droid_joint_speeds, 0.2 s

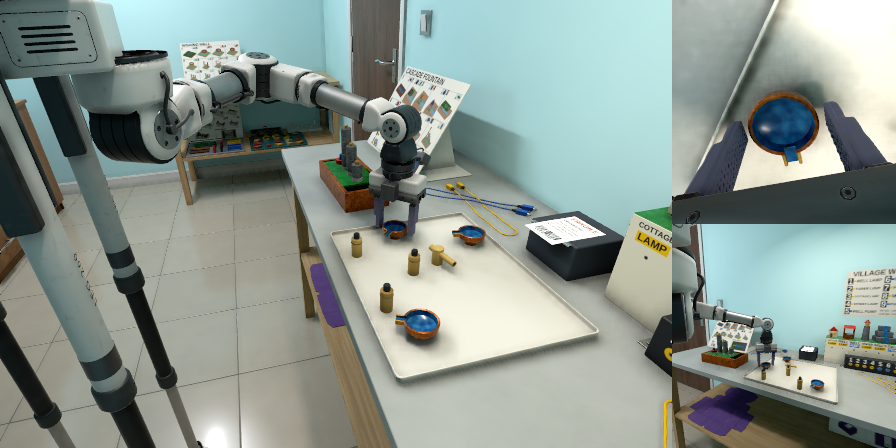R joints -53 95 101 113 90 79 -94, 694 -15 834, -1 1 -100, 57 -82 -1, 66. Torso joints 626. Base. Camera 315 -689 1262, 29 83 -48, 93 -35 -4

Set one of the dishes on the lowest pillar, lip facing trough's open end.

[0.01, -0.02, 0.03, -0.01, 0.03, -0.02, 0.00, 0.40, 0.000, 0.000, 0.000, 0.00]
